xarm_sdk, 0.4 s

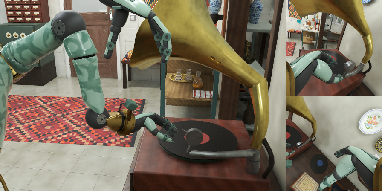R 445 8 490, 0 0 -100, 100 0 0, 81, tips 13 -10 103, 18 89 104, 3 90 105. L 500 192 237, 86 -10 -50, -11 -99 0, 31, tips 12 -18 104, 18 -61 106, 4 -61 105. Camera 532 -468 599, -15 92 -36, 99 15 -1
right.set_servo_cartesian([445.1, 7.5, 489.7, -180.0, 0.1, 90.0])
right.set_gripper_position(850)
right.move_thumb(12.6, -10.3, 103.3)
right.move_index(17.8, 89.0, 104.3)
right.move_middle(3.4, 89.6, 105.3)
left.set_servo_cartesian([500.5, 191.8, 237.2, -179.6, -60.1, -6.9])
left.set_gripper_position(323)
left.move_thumb(12.4, -17.9, 104.5)
left.move_index(17.7, -61.2, 105.5)
left.move_middle(3.5, -61.0, 105.1)

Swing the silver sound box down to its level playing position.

right.set_servo_cartesian([445.6, 7.6, 489.5, -180.0, 0.0, 90.0])
left.set_servo_cartesian([546.2, 193.7, 237.4, -179.6, -60.1, -6.9])
left.set_gripper_position(328)
left.move_thumb(12.3, -17.1, 104.6)
left.move_index(17.7, -61.3, 105.7)
left.move_middle(3.5, -61.4, 105.2)
